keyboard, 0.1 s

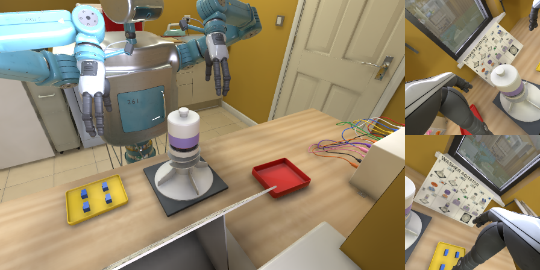R -238 261 449, 0 100 0, 16 0 -99, 96, tips 15 -12 123, 21 106 124, 4 106 125. L 44 210 592, 0 100 1, -29 -1 96, 96, tips 15 12 123, 21 -106 124, 4 -106 125. Base. Camera 1328, 2 56 83, 100 -4 0

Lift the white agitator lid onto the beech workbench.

L> a15 f6 s16 e2
